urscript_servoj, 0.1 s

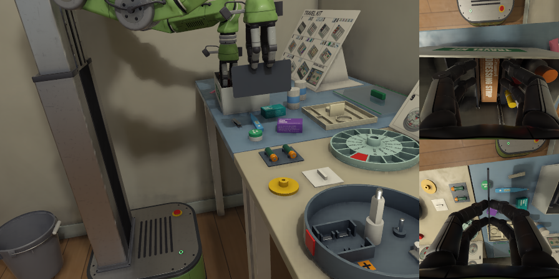R joints 22 -25 81 60 113 156 6, 434 -338 996, 0 0 -100, 8 100 0, 0, tips 18 -7 146, 18 7 146, -18 7 146, -18 -7 146. L joints -29 -19 68 46 43 -121 -24, 417 4 860, -6 1 -100, 8 100 1, 44, tips 19 30 147, 18 -30 146, -18 -33 146, -18 30 146. Torso joints 780. Base. Camera 207 -1065 1147, 10 91 -41, 98 -16 -11
servoj([0.3766, -0.4304, 1.4079, 1.0411, 1.9726, 2.7239, 0.1003]) # right
rq_move(255) # right
set_thumb([0.018, -0.007, 0.146]) # right
set_index([0.018, 0.007, 0.146]) # right
set_middle([-0.018, 0.007, 0.146]) # right
set_ring([-0.018, -0.007, 0.146]) # right
servoj([-0.5076, -0.3374, 1.1832, 0.8082, 0.7463, -2.1160, -0.4162]) # left
rq_move(167) # left
set_thumb([0.019, 0.030, 0.147]) # left
set_index([0.018, -0.030, 0.146]) # left
set_middle([-0.018, -0.033, 0.146]) # left
set_ring([-0.018, 0.030, 0.146]) # left
set_torso([0.780])
set_base([0.000, 0.000, 0.0000])

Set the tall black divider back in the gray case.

servoj([0.3766, -0.4315, 1.4091, 1.0414, 1.9722, 2.7244, 0.0998]) # right
set_thumb([0.018, 0.008, 0.139]) # right
set_index([0.018, -0.013, 0.136]) # right
set_middle([-0.018, -0.012, 0.136]) # right
set_ring([-0.018, 0.011, 0.136]) # right
servoj([-0.5085, -0.3421, 1.2080, 0.8049, 0.7613, -2.1426, -0.4001]) # left
rq_move(166) # left
set_middle([-0.018, -0.030, 0.146]) # left
set_base([0.000, 0.000, 0.0001])
